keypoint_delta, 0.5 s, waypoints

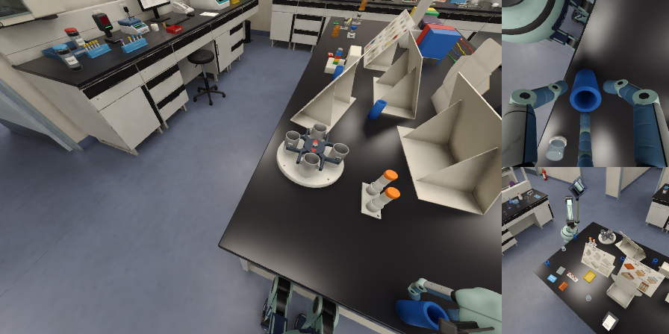R 384 463 -40, 0 100 0, 46 0 89, 61, tips 0 -38 147, 33 19 146, -34 19 147. Base. Head 23 53. Camera 549, 0 80 60, 100 0 0

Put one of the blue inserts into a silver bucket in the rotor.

R500500500508500516492500484t500510500i494497500m508495500 B500500500
